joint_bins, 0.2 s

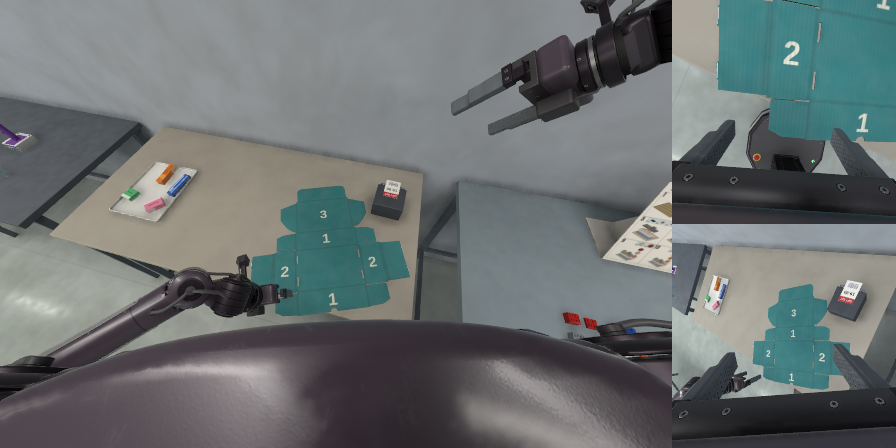R joints -1 105 28 116 -63 36 135, 466 -268 557, 38 51 -77, 18 -86 -48, 110. L joints -6 59 -38 126 -51 -50 115, 292 182 114, 21 -12 -97, 7 -99 14, 110. Torso joints 933. Base. Camera 122 -5 789, 52 -3 -85, -5 -100 0

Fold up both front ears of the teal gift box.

149 96 108 137 143 116 122 255 128 128 128 128 127 128 128 255 128 128 128 128
